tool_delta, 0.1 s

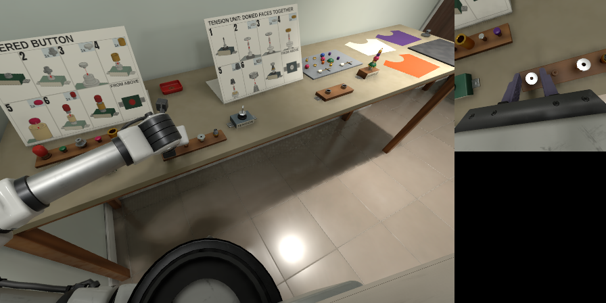R -182 441 399, -23 78 59, 93 0 37, 38. Base. Camera 1350, 0 77 64, 100 0 0

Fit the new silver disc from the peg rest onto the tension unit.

R495500510500500500500 B500500500
